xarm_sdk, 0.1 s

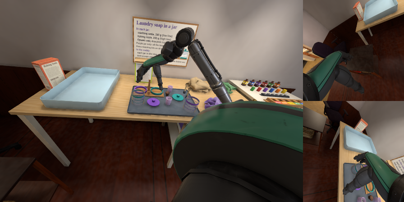R 396 -391 282, 0 1 -100, 97 25 0, 96, tips 15 -12 123, 21 106 124, 4 106 125, -13 107 122, -28 104 102. L 400 391 275, 0 -1 -100, -97 25 0, 96, tips 15 12 123, 21 -106 124, 4 -106 125, -13 -107 122, -28 -104 102. Base. Head -48 32. Camera 117 -67 507, 50 -63 -60, -74 -67 10
right.set_servo_cartesian([396.4, -391.4, 281.9, 180.0, -0.3, 104.7])
right.set_gripper_position(850)
right.move_thumb(15.1, -12.1, 123.1)
right.move_index(21.1, 105.7, 124.2)
right.move_middle(4.0, 106.3, 125.3)
right.move_ring(-12.5, 106.7, 121.6)
right.move_little(-28.1, 104.4, 102.2)
left.set_servo_cartesian([400.1, 391.0, 275.4, 179.8, -0.4, -104.2])
left.set_gripper_position(850)
left.move_thumb(15.0, 12.0, 123.1)
left.move_index(21.1, -105.7, 124.2)
left.move_middle(4.0, -106.2, 125.3)
left.move_ring(-12.5, -106.9, 121.5)
left.move_little(-28.1, -104.4, 102.2)
base.move(0.0, 0.0, 0.0)
head.move(-47.9, 32.0)

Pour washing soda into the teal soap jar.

right.set_servo_cartesian([396.5, -391.3, 282.2, 180.0, -0.3, 104.7])
right.move_thumb(14.9, -12.0, 123.1)
left.set_servo_cartesian([397.9, 387.5, 280.1, 179.8, -0.4, -105.2])
